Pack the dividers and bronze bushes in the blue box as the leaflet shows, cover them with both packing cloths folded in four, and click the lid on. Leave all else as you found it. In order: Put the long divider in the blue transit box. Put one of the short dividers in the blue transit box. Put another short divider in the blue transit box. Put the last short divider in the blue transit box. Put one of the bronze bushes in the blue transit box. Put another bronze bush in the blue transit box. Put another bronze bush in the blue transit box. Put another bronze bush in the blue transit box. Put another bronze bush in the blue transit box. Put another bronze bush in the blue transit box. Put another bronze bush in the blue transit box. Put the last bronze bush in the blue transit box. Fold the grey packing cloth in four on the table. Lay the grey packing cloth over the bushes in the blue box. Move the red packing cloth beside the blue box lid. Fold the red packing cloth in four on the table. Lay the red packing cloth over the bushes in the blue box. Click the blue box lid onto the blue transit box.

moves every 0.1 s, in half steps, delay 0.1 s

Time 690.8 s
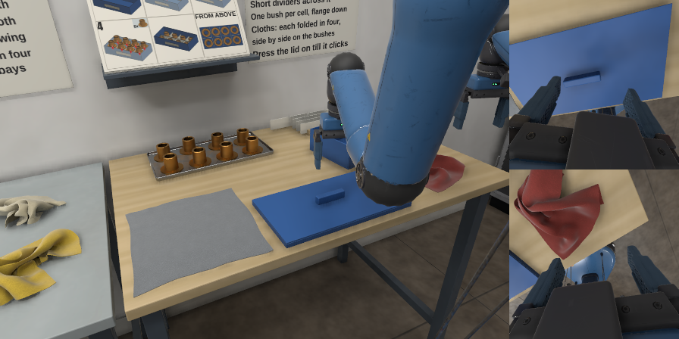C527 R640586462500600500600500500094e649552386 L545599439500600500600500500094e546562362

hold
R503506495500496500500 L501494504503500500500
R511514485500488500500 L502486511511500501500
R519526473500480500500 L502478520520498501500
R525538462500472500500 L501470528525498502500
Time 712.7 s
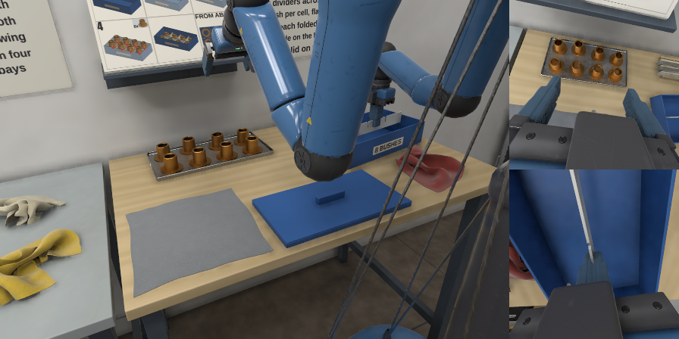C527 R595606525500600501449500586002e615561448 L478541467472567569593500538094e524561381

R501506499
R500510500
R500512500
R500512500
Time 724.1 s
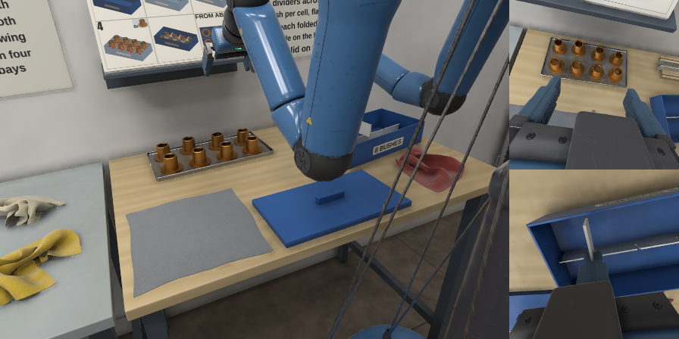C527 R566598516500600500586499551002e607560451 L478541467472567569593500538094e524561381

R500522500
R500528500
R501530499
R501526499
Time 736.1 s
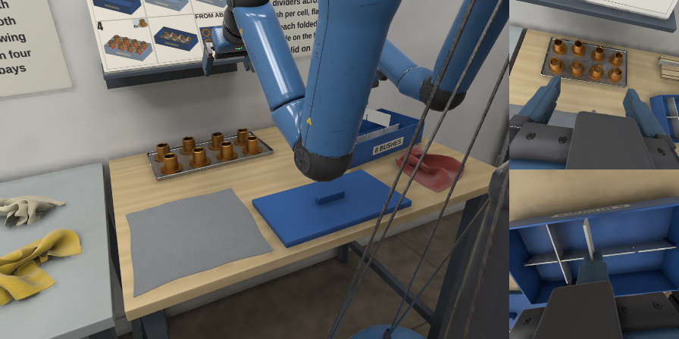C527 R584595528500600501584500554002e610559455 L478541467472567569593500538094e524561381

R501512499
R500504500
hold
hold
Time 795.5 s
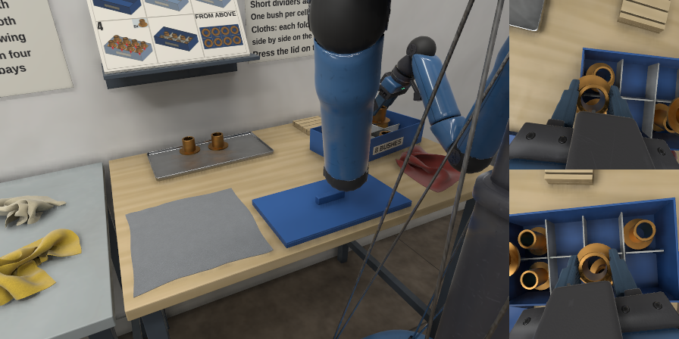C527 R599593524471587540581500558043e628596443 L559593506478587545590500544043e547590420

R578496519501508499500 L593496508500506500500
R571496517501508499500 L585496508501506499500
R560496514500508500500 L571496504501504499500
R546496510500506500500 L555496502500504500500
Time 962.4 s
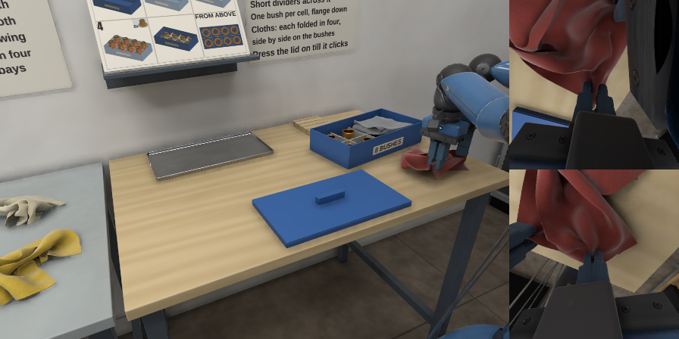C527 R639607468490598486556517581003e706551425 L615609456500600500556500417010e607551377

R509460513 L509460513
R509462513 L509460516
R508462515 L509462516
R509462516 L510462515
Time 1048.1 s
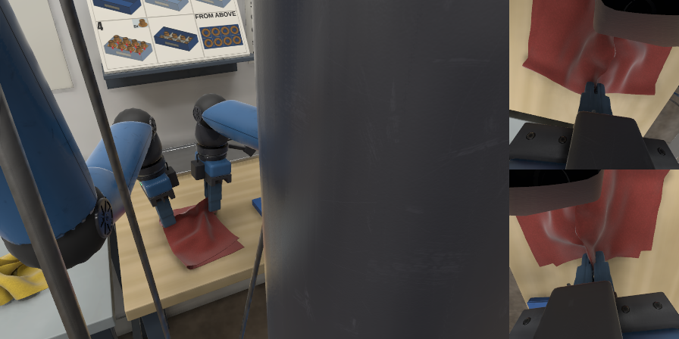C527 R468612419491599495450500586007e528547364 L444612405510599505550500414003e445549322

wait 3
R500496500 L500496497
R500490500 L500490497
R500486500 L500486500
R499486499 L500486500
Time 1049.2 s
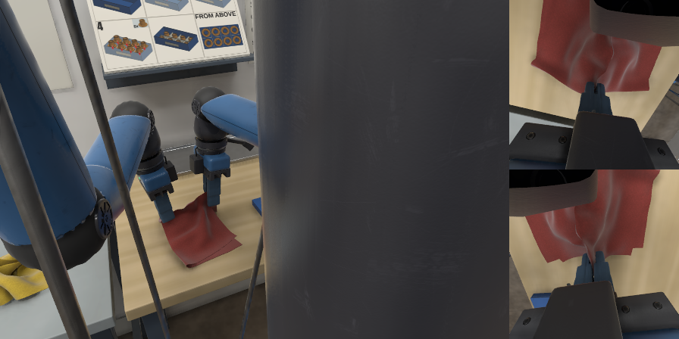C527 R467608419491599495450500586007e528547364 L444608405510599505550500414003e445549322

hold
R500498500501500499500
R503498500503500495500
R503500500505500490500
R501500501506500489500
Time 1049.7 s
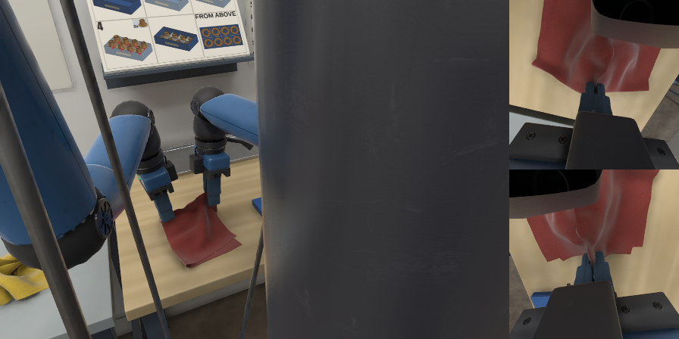C527 R468608419494600496450500586007e527547364 L444608405510599505550500414003e445549322

R501500501506500492500
R503500500505500493500
hold
hold
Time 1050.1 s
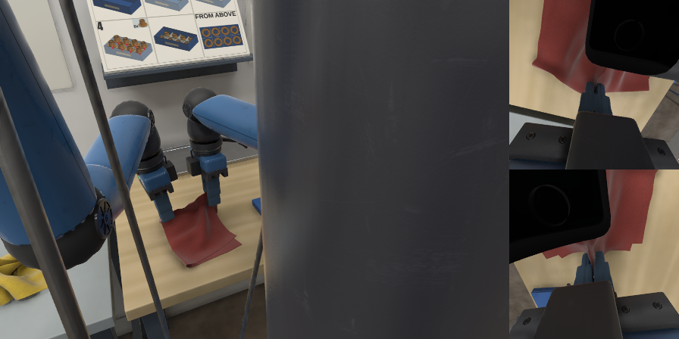C527 R468608419500600500450500586007e526547364 L444608405510599505550500414003e445549322

hold
hold
R499502499499500501500 L500506500
R496504498498500504500 L500514500501500499500
R495508497497500505500 L501522499502500496500
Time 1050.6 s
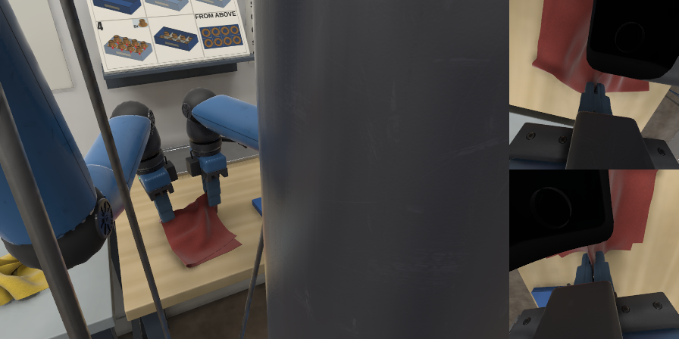C527 R468609419499600500450500586007e526547364 L444609405510599506550500414003e445549322

R496510496495500507500 L501528499503500495500
R493510495497500508500 L501530501505500493500
R492514494497500508500 L501528501505500493500
R493518493495500507500 L500524500504500496500
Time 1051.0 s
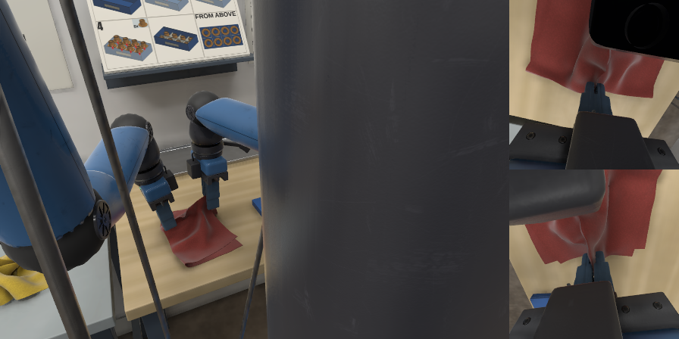C527 R467610418495600497450500586007e527547364 L444615405514599508550499414003e444549321

R493522493495500507500 L501520499504500496500
R492526494495500507500 L503516500503500495500
R491528492497500505500 L501514501502500496500
R492522494497500505500 L501510501502500496500
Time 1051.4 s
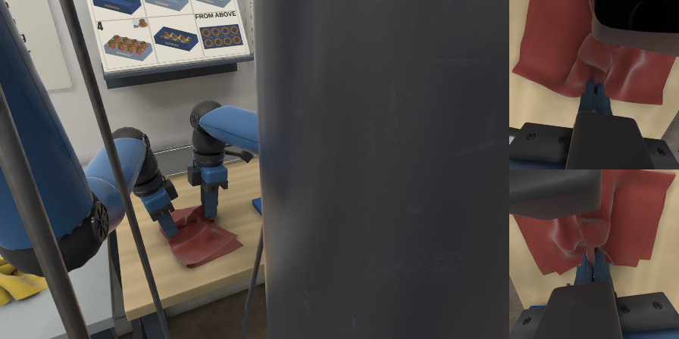C527 R465616416489599493450500586007e527547364 L445620405518598511550500414003e444549321

R495516497498500504500 L500508500
R497508500 L499504499501500499500
hold
hold
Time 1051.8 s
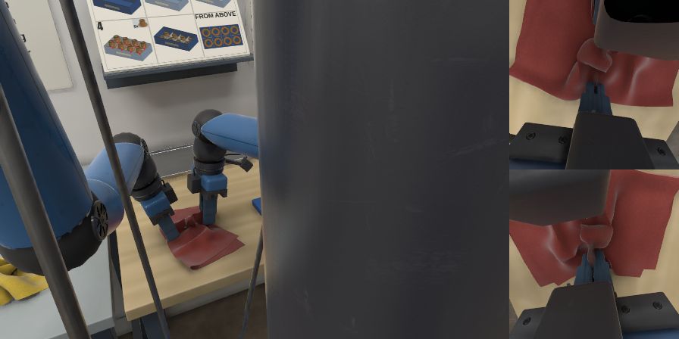C527 R464619416487599493450500586007e527547364 L445622405520597511550500413003e444549321

hold
hold
hold
R501500499500500500520
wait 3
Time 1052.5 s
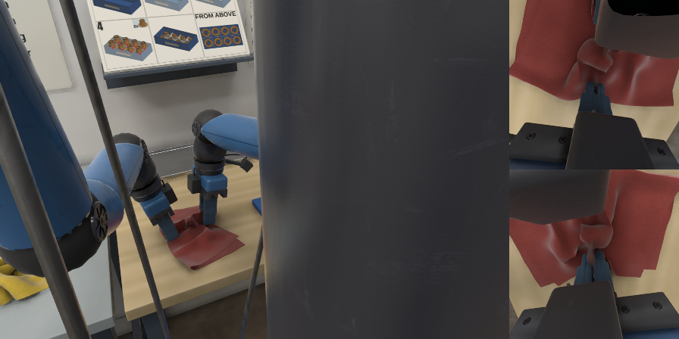C527 R464619416487599493450500586016e527547364 L445621405520597512550500413003e444549321

hold
hold
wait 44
R500498500
R500494500
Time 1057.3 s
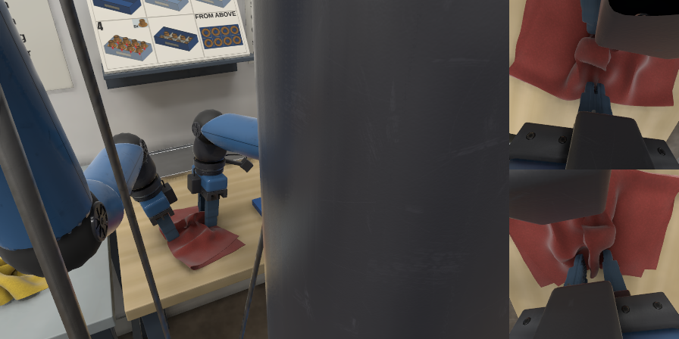C527 R464619416487599493450500586027e527547364 L445621405520597512550500413003e444549321

R500488500
R501484501
R504484502
R508488503
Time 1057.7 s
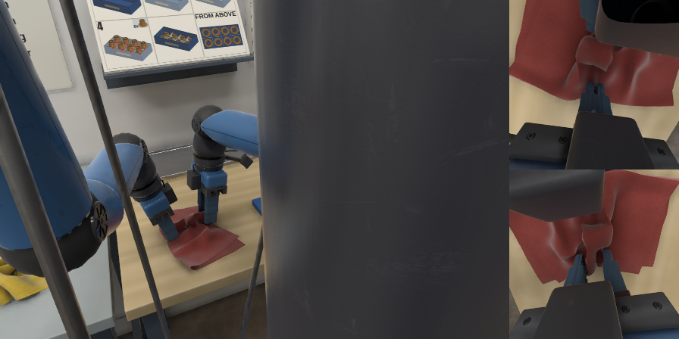C527 R464616416487599493450500586027e528547364 L445621405520597512550500413003e444549321

R512490508
hold
R503498503
hold
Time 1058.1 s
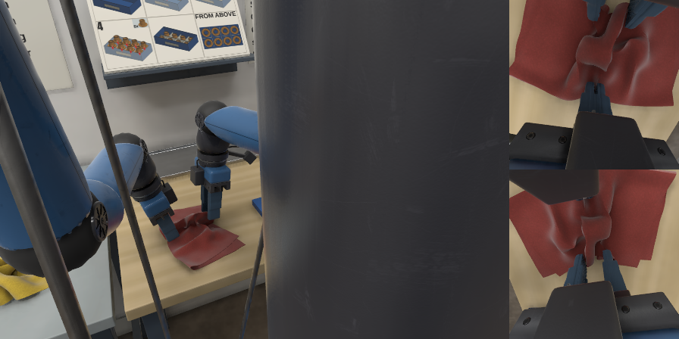C527 R466615417487599493450500586027e528547364 L445621405520597512550500413003e444549321

hold
R500508497
R499518496500498500500
R500526494
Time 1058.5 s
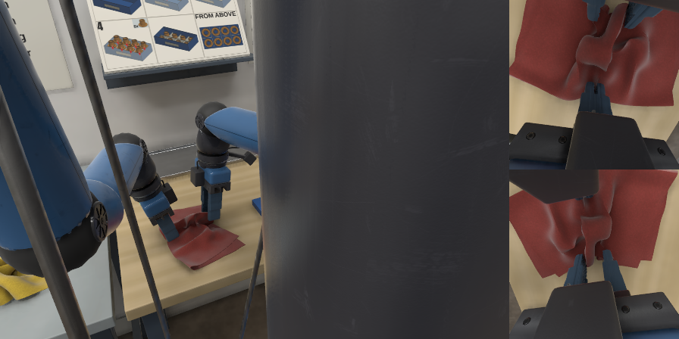C527 R466617417487599492449500586027e528547364 L445621405520597512550500413003e444549321

R502526496500498500500
R500520497500498500500
R499512499
R500512500
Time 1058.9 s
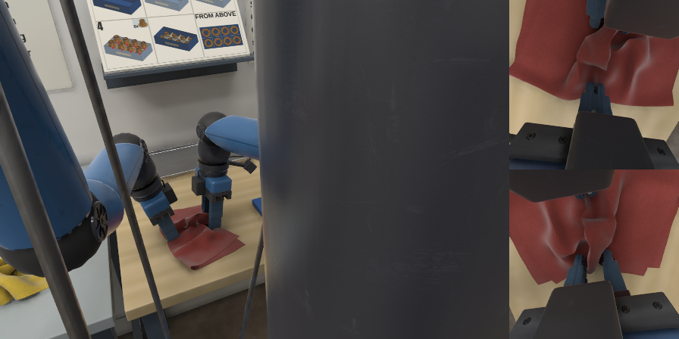C527 R466622416487599492448500585027e528547364 L445621405520597512550500413003e444549321

R500510500
R501506499
hold
hold
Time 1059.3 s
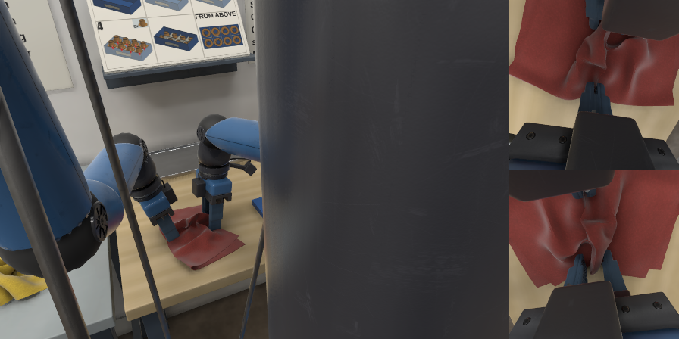C527 R466622416486599493448499586027e528547364 L445621405520597512550500413003e444549321

R501506499503500503500
R501506499505500503507
hold
R499506499500500500516
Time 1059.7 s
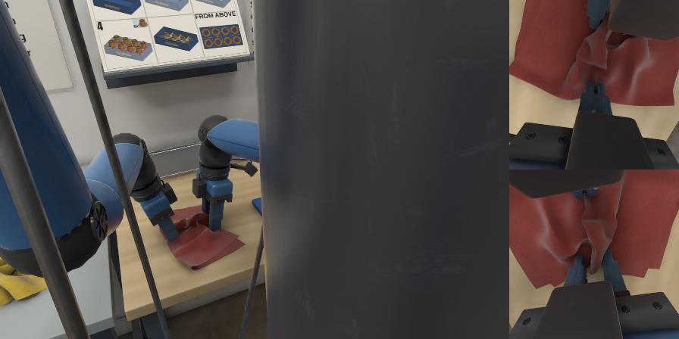C527 R466622416485599495448496585027e529548363 L445621405520597512550500413003e444549321

R497506500
R497506500497500500524
hold
R500506500499500499509
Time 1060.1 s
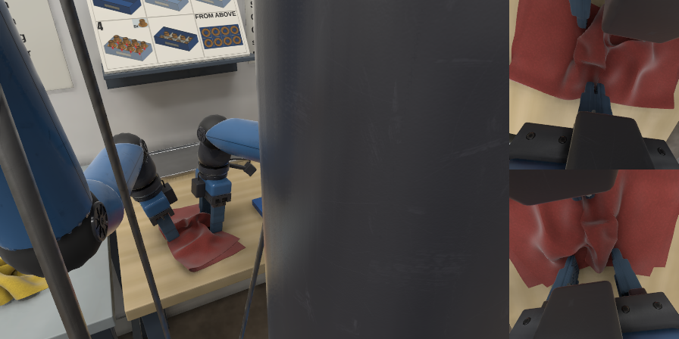C527 R465622417485599494448497585050e528547364 L445621405520597512550500413003e444549321

R499506499499500499500
R499506499499500499509
R499506499497500500500
R499506499497500500508
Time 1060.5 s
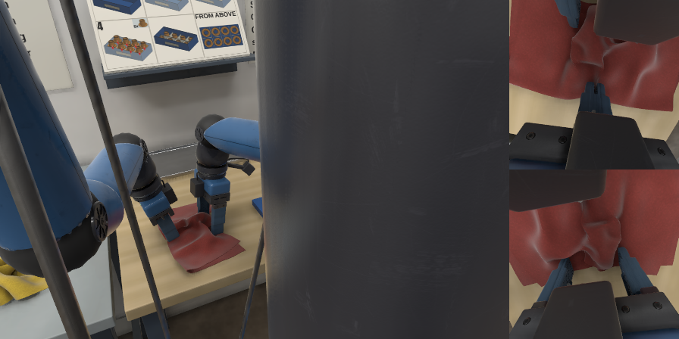C527 R465623417487599492448500585068e527547365 L445621405520597512550500413003e444549321

R497506500500500500500
R497506500500500500509
R497506500
R499506501500500500510
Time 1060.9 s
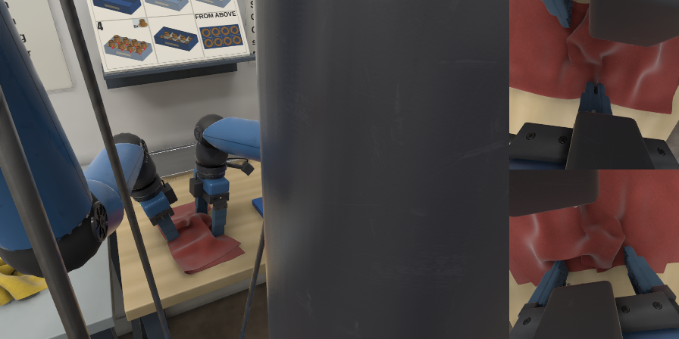C527 R464623417487599492448500585084e526546366 L445621405520597512550500413003e444549321

R499506501
R497506500
hold
hold
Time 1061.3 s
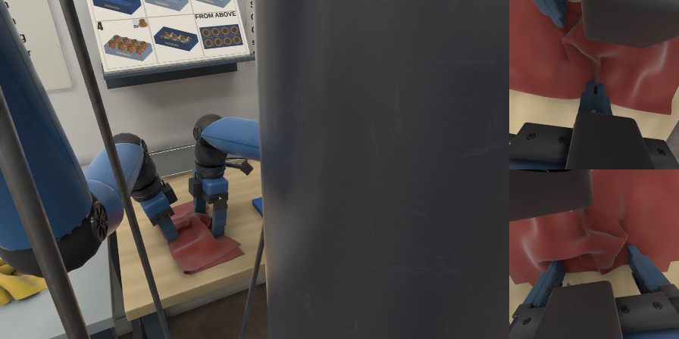C527 R464623417487599493448500585094e526546366 L445621405520597512550500413003e444549321

hold
R500498500
R500490500500500500490
R501482501502502496490
R506476500505504493460
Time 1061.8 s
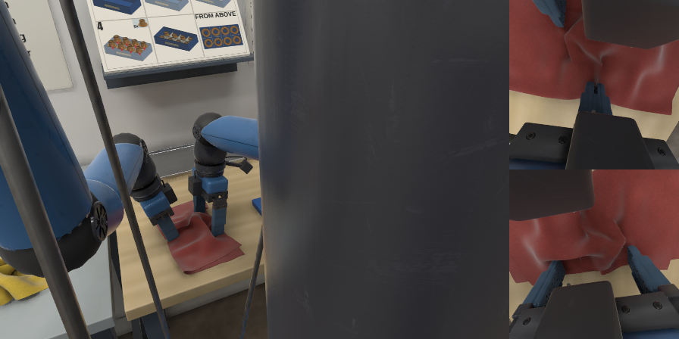C527 R464620417488599493448500586094e526546366 L445621405520597512550500414003e444549321

R507476496506504492460
R507482493505502490460
R504490496
hold
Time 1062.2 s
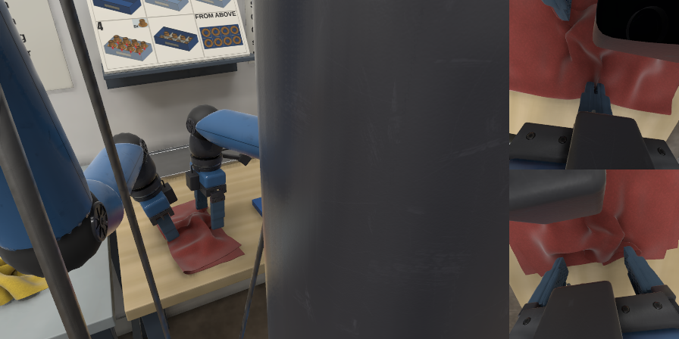C527 R465617416494600497450500587083e526547364 L445621405520597512550500413003e444549321

hold
hold
hold
hold
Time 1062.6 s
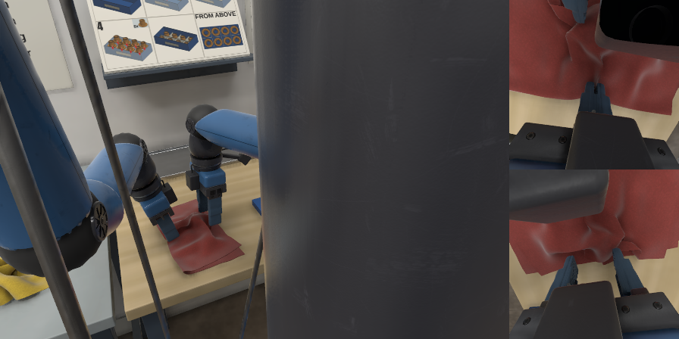C527 R465617417494600496450500587053e526547364 L445621405520597512550500413003e444549321

R500506500500500503500
R500514503497500505500
R500520503495500507500
R500520503497500505500
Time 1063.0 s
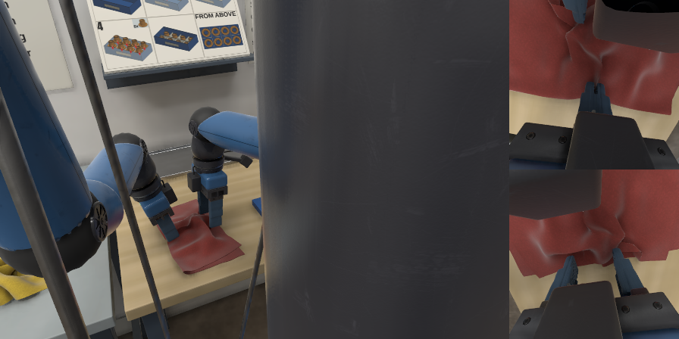C527 R465619417490599494450500587053e527547365 L445621405520597512550500413003e444549321

R500516503498500504500
R500512500
R499510499
R499508499
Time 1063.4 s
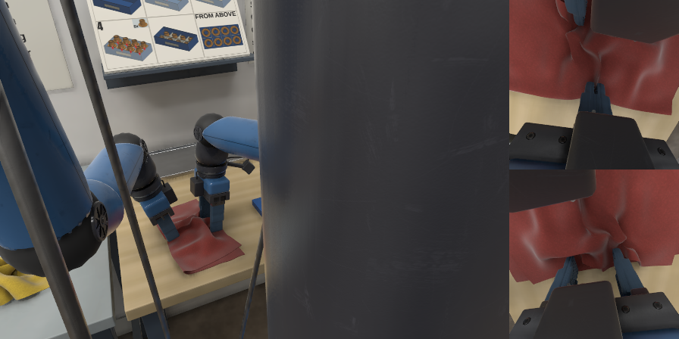C527 R465623417488599494450500587053e526547365 L445621405520597512550500413003e444549321

R500504500500500500497
hold
R500504500500500500492
hold
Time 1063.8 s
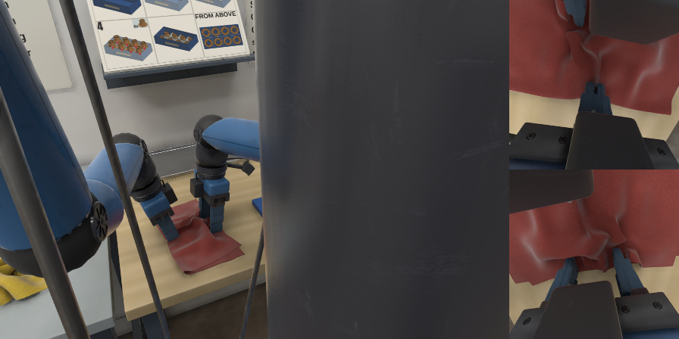C527 R465623417488599494450500587046e526546365 L445621405520597512550500413003e444549321

hold
R501504499
R501504499500500500495
hold
R501504499500500500494
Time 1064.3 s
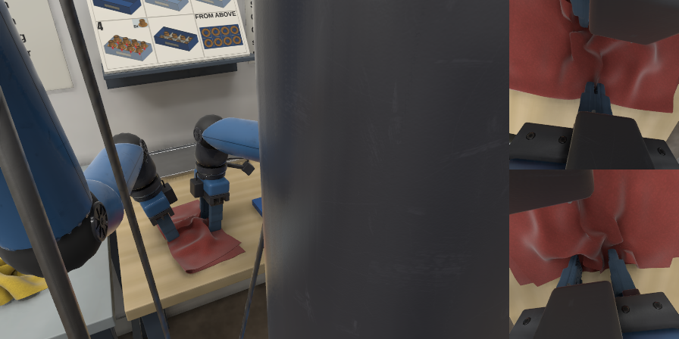C527 R465623417488599494450499587041e526547365 L445621405520597512550500413003e444549321

hold
hold
hold
R501504499500500500494
hold
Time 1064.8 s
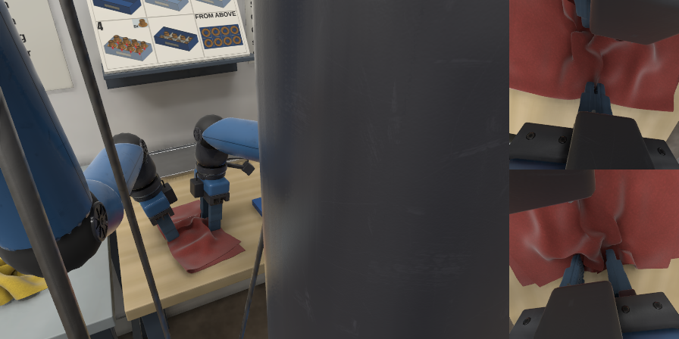C527 R465623417488599494450499587030e526547365 L445621405520597512550500413003e444549321

hold
hold
R501504499499500499494
hold
R500504500500500500500
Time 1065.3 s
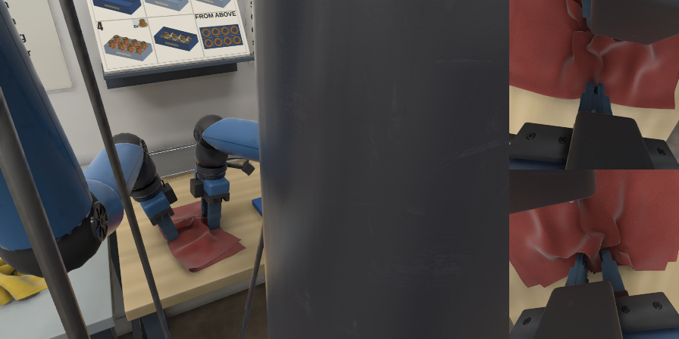C527 R465623417489599494450500587024e526546365 L445621405520597512550500413003e444549321

hold
hold
R501504499500500500495
hold
hold
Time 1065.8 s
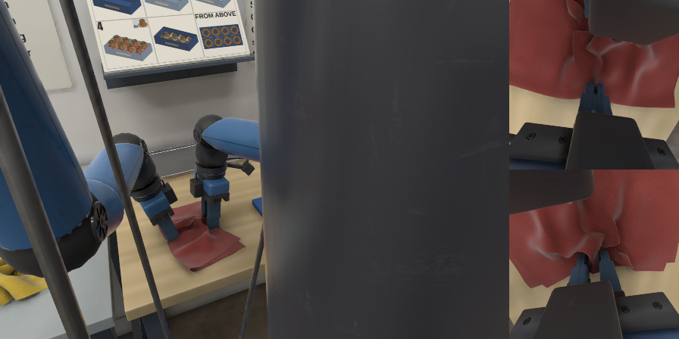C527 R465623417488599494450499587019e526547365 L445621405520597512550500413003e444549321

hold
R501504499500500500495
hold
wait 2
R501504499499500499495
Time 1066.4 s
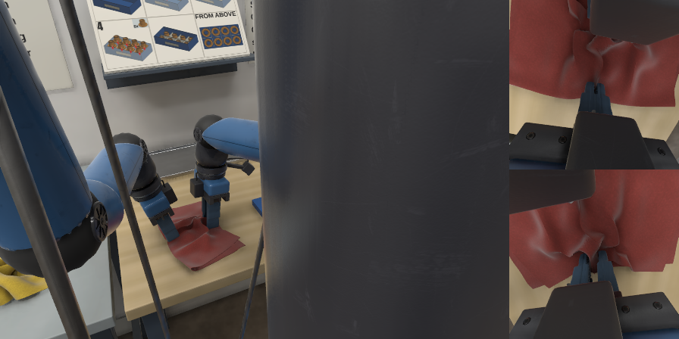C527 R465623417488599494450499587014e526547365 L445621405520597512550500413003e444549321

hold
hold
hold
R501504499500500500496
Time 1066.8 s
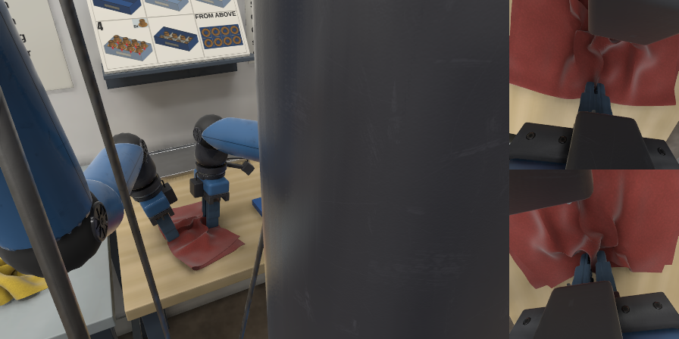C527 R465623417489599494450500587011e526546365 L445621405520597512550500413003e444549321

R501504499500500500504
hold
hold
R501504499500500500490
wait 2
